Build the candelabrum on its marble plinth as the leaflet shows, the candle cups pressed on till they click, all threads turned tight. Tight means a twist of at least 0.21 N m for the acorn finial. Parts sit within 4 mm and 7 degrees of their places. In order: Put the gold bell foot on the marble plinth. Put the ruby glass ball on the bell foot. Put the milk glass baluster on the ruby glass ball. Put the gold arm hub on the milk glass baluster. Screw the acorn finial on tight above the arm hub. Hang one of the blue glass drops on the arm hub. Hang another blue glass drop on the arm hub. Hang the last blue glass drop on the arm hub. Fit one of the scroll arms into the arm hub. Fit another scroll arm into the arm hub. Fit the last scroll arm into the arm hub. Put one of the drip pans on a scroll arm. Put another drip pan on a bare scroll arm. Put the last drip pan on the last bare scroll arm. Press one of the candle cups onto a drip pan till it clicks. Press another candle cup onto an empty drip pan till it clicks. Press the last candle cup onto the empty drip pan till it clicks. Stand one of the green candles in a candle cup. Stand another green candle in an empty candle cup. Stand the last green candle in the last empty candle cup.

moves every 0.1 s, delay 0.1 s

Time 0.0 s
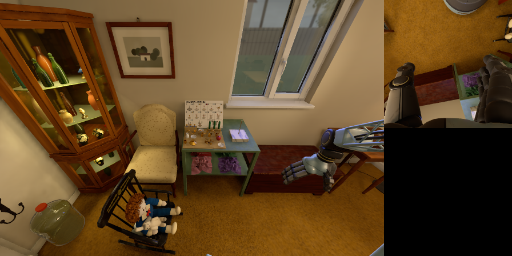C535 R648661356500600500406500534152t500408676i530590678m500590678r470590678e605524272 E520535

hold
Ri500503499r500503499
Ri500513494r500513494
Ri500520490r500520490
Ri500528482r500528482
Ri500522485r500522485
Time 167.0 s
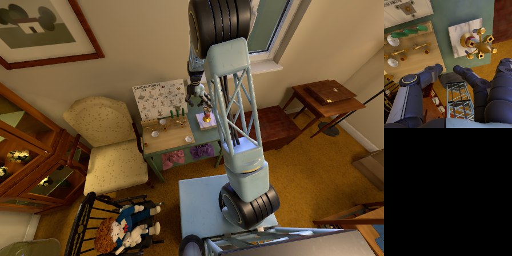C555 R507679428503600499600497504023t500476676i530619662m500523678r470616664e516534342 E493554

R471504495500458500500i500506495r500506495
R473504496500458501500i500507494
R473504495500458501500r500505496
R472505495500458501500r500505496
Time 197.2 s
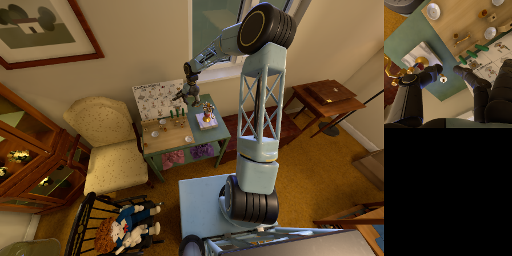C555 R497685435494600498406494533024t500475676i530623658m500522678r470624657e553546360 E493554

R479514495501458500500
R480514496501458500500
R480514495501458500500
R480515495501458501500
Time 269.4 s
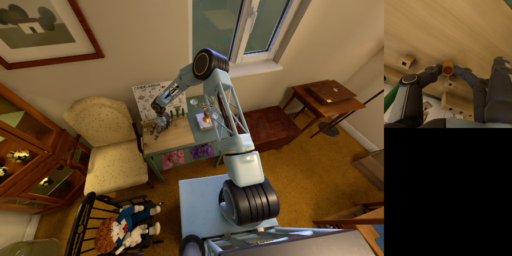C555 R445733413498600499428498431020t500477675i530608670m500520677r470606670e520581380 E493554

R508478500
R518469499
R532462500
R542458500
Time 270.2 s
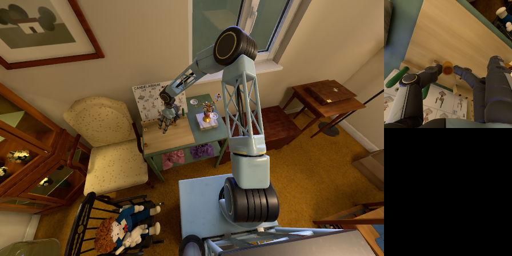C555 R466709412497600500428498431020t500477675i530603674m500520677r470598675e541560372 E493554

R555465499
R556466500
R556467499
R556466499
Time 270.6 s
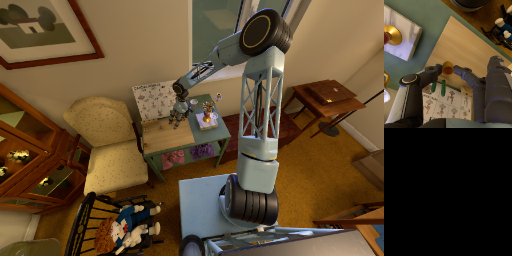C555 R488695412498600499428498431020t500477675i530603674m500520677r470598675e558548362 E493554

R557468500
R557469500e539481469
R558470500
R559471499
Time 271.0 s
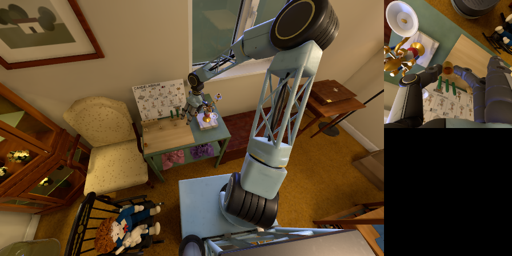C555 R511682412498600499428498431020t500477675i530603674m500520677r470598675e574538349 E493554

R556477499
R552485500
R540496500
R524506500
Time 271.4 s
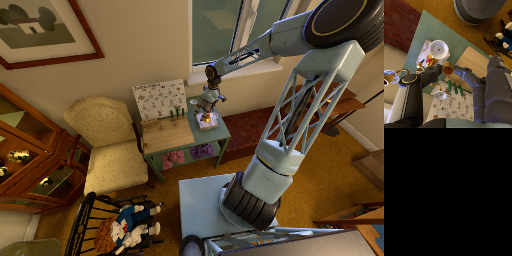C555 R533672411498600499428497431020t500477675i530603674m500520677r470598675e586532337 E493554

R509510499
R502508500
R500503500
R500501500
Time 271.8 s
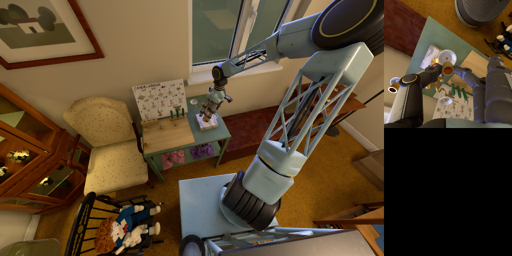C555 R540675411498600498428497431020t500477675i530603674m500520677r470598675e589533336 E493554

hold
hold
hold
hold
R502501498
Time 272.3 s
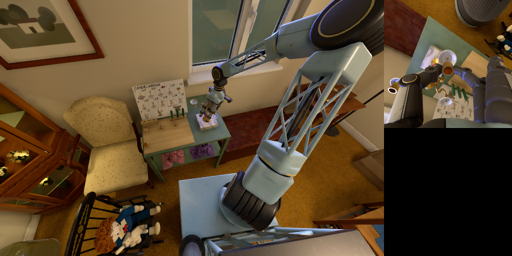C555 R540675411498600498428497431020t500477675i530603674m500520677r470598675e589533336 E493554

R503503497
R503505497
R502507499
R501508500
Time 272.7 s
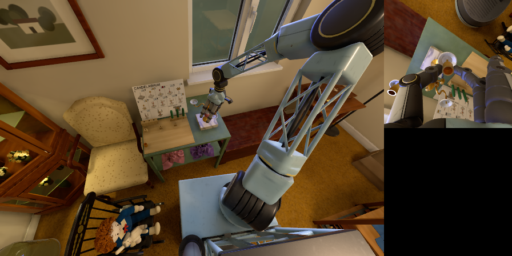C555 R541677410498600498428497431020t500477675i530603674m500520677r470598675e589533336 E493554

R500509500
R500507500
R500505500
R500504500
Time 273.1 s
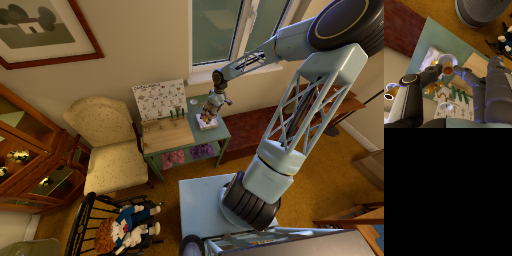C555 R541680410498600498428497431020t500477675i530603674m500520677r470598675e589535338 E493554

R500505499
hold
R500501500
hold
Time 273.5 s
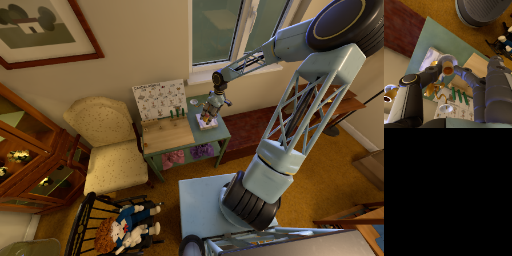C555 R541682410498600498428497431020t500477675i530603674m500520677r470598675e589536339 E493554

hold
R500504500
R500509500
R500512500
R500512500
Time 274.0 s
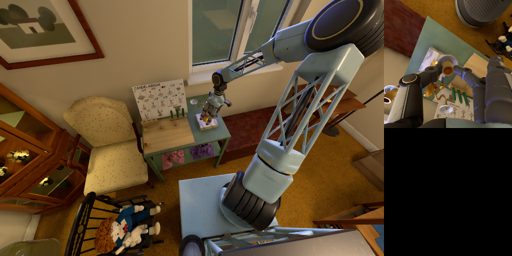C555 R541683410498600498428497431020t500477675i530603674m500520677r470598675e589536340 E493554

R500512501
hold
hold
hold
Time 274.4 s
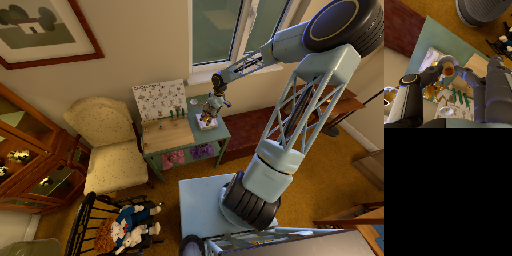C555 R541684411498600498428498431020t500478674i530603674m500521677r470598675e589537341 E493554

R500501500
R500496500
R499495501499500500500
R499495501498500499500e503503503
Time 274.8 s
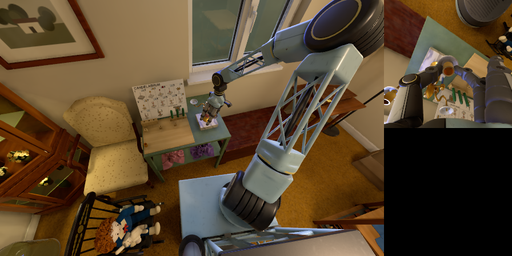C555 R541683410498600498428497431020t500478675i530603674m500521677r470598675e589536340 E493554

R499496502497500499500e503505505
R500497502497500499500
R499497501497500499500
R499498501497500499500
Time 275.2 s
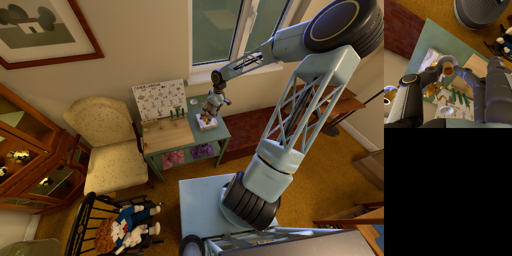C555 R541682411500600494428496431020t500477675i530603674m500521677r470598675e590538341 E493554

R500498501
hold
hold
hold
hold
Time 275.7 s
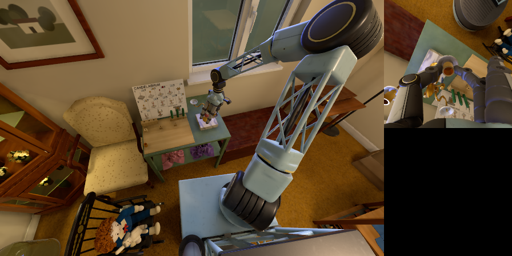C555 R541682411500600492428495431020t500478675i530603674m500521677r470598675e590539343 E493554

R500501499502500501500
R500503498503500501500
R501503497504500501500
R501503497504500501500
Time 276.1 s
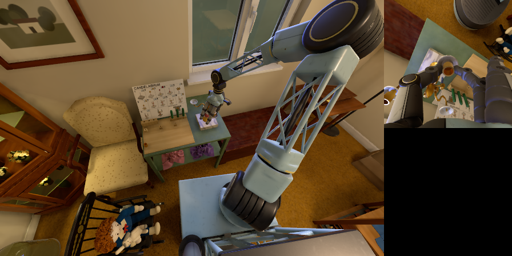C555 R541683411499600495428496431020t500478675i530603674m500521677r470598675e590538342 E493554

R501502498503500501500
hold
hold
hold
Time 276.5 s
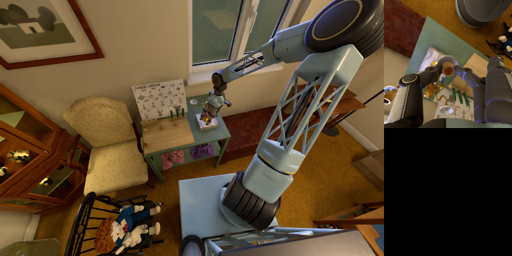C555 R541683410499600498428498431020t500478675i530603674m500521677r470598675e590537340 E493554

Rt500515494i500504498m500476490
Rt500505498i500502499m500492497
Rt500499500i500499500m500500501
Ri500498501m500501500
Rt500499500
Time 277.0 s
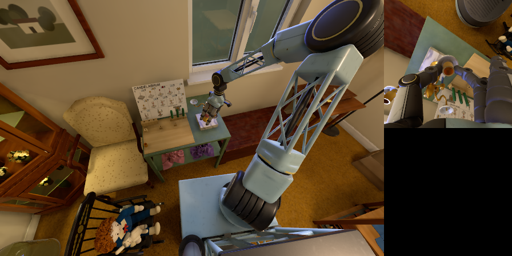C555 R541683410498600498428497431023t500476675i530603673m500523678r470598675e590537340 E493554

Rm500500499
Rt500497500i500503498m500502500r500503498
Rt500497500m500502500
Rm500502500
Rt500498500i500506496r500509495
Ri500513491m500502500r500515490
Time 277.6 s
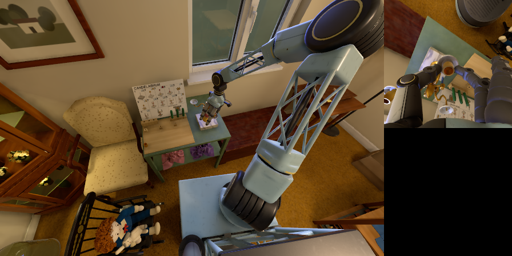C555 R541683410498600498428497431029t500473675i530605672m500525678r470601674e590537340 E493554

Rt500498500i500514490r500516489
Rt500498501i500512491r500515489
Ri500508493r500510492
Rr500507495
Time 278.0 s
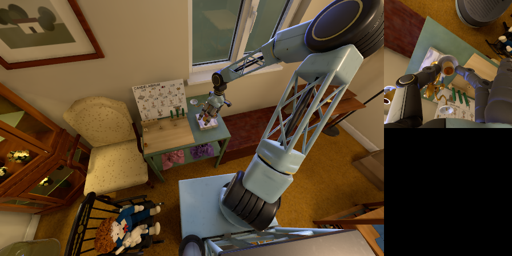C555 R541683410498600498428497431033t500471675i530620661m500527678r470619661e590537340 E493554

Ri500503497
R500493500t500497500i500505496m500504500r500502498
R500482500
R490475497t500497500i500504496
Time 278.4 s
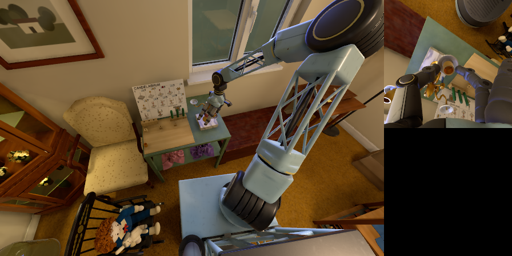C555 R541682410498600498428497431036t500469676i530623659m500529678r470624658e590536340 E493554

R471476492i500501499
R453487487
R441499485
R437509483
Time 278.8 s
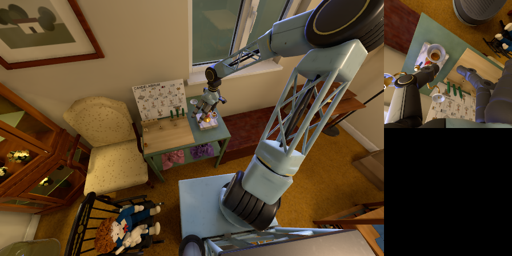C555 R528674407499600498428498431040t500467676i530625657m500531678r470624657e584531336 E493554

R435513483
R435515482e466507521
R436516482e465509522
R437517483e463511522
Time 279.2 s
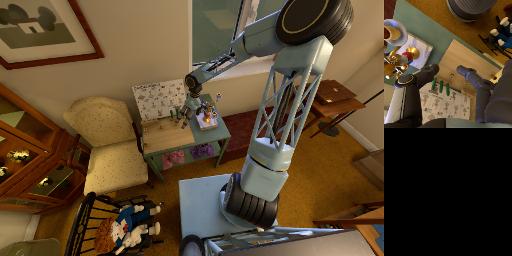C555 R502679400499600498427498431041t500467676i530625657m500531678r470624657e570533344 E493554

R437517484
R437519483
R438519482
R438520483
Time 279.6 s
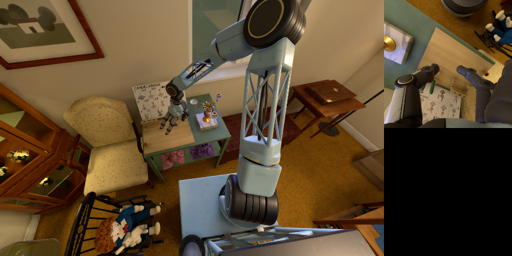C555 R477687393499600497427497431041t500467676i530625657m500531678r470624657e554538353 E493554

R438520483501499501500
R438521483
R438522483e452523513
R439524484e452526512
